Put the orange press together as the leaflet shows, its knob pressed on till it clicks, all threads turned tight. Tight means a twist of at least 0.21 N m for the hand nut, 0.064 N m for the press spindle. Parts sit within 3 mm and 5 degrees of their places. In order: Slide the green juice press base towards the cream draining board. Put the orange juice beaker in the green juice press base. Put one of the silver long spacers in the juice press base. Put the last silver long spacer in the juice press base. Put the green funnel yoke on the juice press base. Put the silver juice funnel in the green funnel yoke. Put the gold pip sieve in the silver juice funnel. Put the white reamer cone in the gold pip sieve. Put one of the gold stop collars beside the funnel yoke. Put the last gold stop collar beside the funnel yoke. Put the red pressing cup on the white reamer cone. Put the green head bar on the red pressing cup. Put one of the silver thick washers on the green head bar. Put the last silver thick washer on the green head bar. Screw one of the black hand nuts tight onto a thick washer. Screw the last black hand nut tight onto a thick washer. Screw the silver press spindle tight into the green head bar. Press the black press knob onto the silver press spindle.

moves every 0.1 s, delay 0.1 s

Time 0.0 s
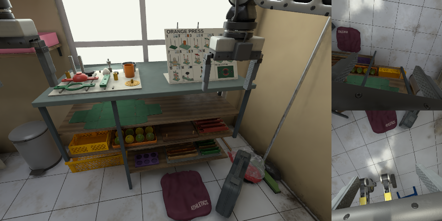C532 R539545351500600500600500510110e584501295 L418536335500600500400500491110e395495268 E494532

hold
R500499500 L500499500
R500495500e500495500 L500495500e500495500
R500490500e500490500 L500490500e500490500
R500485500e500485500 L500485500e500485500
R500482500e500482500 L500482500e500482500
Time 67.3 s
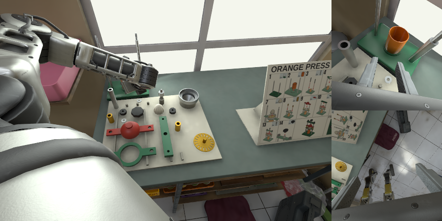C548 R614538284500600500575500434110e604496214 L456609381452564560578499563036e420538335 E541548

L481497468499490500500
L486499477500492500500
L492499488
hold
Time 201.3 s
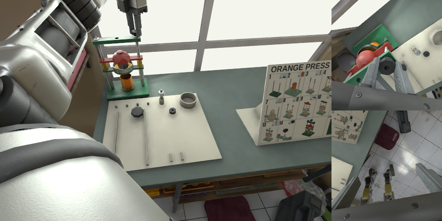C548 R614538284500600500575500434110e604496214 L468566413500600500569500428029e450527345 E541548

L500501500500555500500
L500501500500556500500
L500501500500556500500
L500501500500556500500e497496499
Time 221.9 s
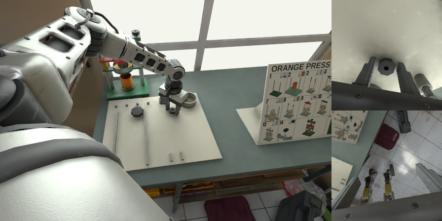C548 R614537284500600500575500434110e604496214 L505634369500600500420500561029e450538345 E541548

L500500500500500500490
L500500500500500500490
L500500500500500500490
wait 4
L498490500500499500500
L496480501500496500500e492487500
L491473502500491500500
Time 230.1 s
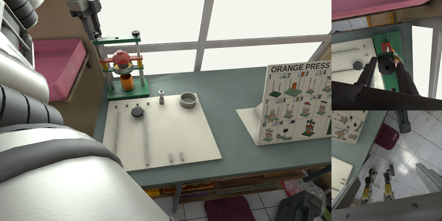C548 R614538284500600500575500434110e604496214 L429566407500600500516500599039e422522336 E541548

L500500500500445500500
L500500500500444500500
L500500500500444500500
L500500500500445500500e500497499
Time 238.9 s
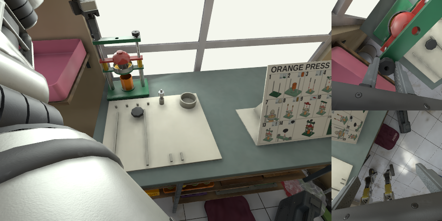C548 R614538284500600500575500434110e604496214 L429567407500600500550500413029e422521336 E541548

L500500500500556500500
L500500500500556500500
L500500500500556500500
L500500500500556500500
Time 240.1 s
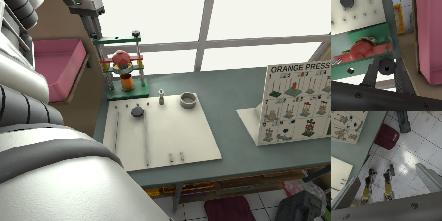C548 R614538284500600500575500434110e604496214 L429567407500600500414500550029e422521336 E541548

L500500500500555500500
L500500500500556500500
L500500500500556500500
L500500500500556500500e500498500
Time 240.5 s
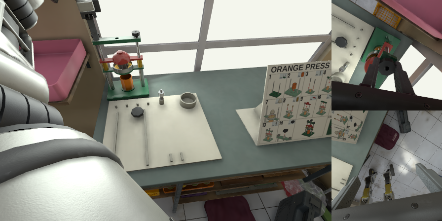C548 R614538284500600500575500434110e604496214 L429567407500600500469500595029e422522336 E541548

L500500500500556500500
L500500500500556500500
L500500500500555500500
L500500500500555500500
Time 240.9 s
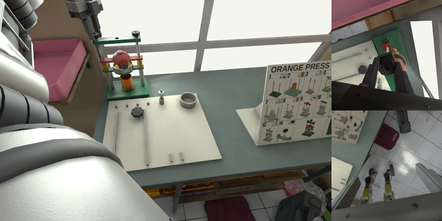C548 R614538284500600500575500434110e604496214 L429567407500600500559500581029e422522336 E541548

L500500500500556500500
L500500500500552500500e500497499
L500500500500532500500
L500500500500512500500
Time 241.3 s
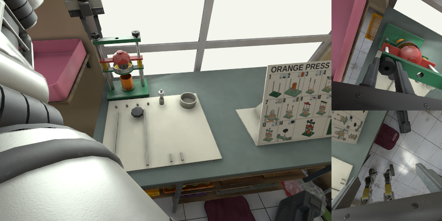C548 R614538284500600500575500434110e604496214 L429567407500600500596500527029e422521336 E541548

hold
hold
L500500500500499500510
L500500500500495500500
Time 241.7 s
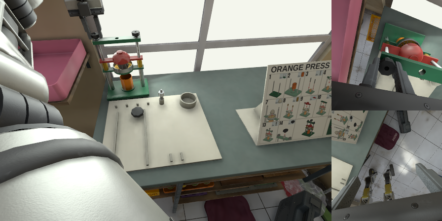C548 R614538284500600500575500434110e604496214 L429567407500600500597500523030e422521336 E541548

L500500500500476500500
L500500500500456500500
L500500500500447500500
L500500500500445500500
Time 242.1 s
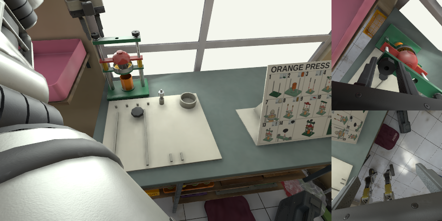C548 R614538284500600500575500434110e604496214 L429567407500600500578500563039e422521336 E541548

L500500500500444500500
L500500500500444500500e500497499
L500500500500444500500
L500499500500444500500
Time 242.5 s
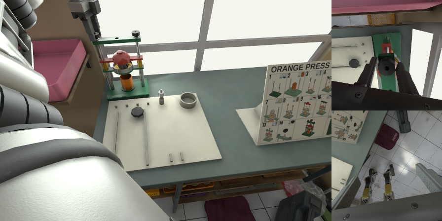C548 R614538284500600500575500434110e604496214 L429567407500600500505500600039e422521336 E541548

L500500500500445500500
L500500500500445500500
L500500500500444500500
L500500500500444499500e500497500
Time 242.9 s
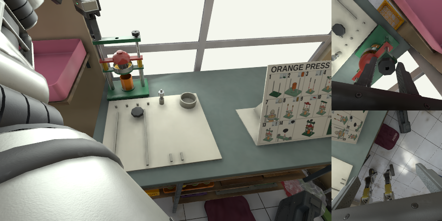C548 R614538284500600500575500434110e604496214 L429567407500600500429500571039e422522336 E541548

L500500500500445499500
L500500500500445500500
L500500500500444500500
L500500500500444500500
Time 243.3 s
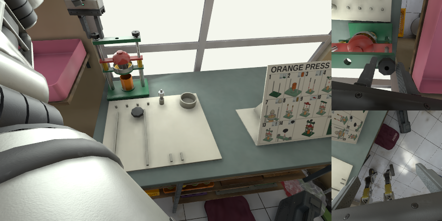C548 R614538284500600500575500434110e604496214 L429567407500600500400500495039e422521336 E541548

L500500500500444500500
L500500500500444500500e501497501
L500500500500445500500
L500500500500445500500
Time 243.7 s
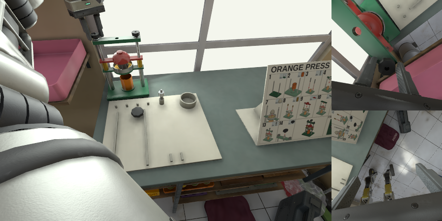C548 R614538284500600500575500434110e604496214 L429567407500600500437500422039e422521336 E541548

L500500500500444500500
L500500500500444500500
L500500500500445500500e500499499
L500500500500445500500
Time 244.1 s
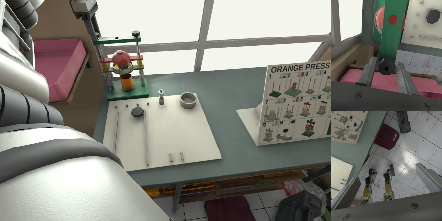C548 R614538284500600500575500434110e604496214 L429567407500600500516500401039e422521336 E541548

L500500500501444500500
L500500500501447500500
L500500500500465500500e500497499
L500500500500484500480
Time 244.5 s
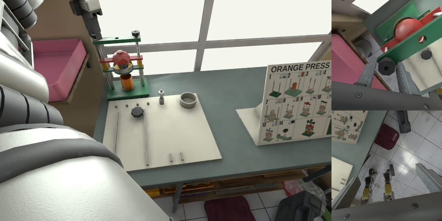C548 R614538284500600500575500434110e604496214 L429567407500600500581500441039e422522336 E541548

hold
L500500499500503500500
L500500499500523500500
L500500499500544500500
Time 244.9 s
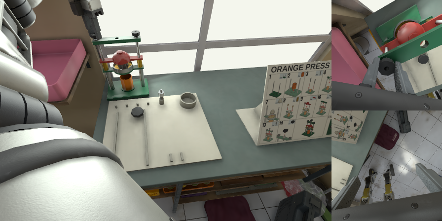C548 R614538284500600500575500434110e604496214 L429567407500600500582500442029e422521336 E541548

L500500500500554500500
L499500500500556500500
L499500500500556500500
L499500500500556500500e501497501
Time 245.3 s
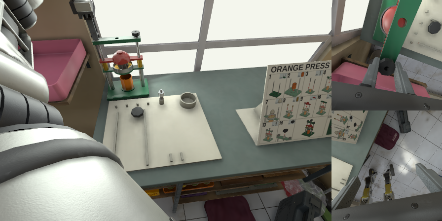C548 R614538284500600500575500434110e604496214 L429567407500600500515500401029e421521336 E541548

L499500500500555500500
L499500500500555501500
L499500500500556501500
L499500501500556501500
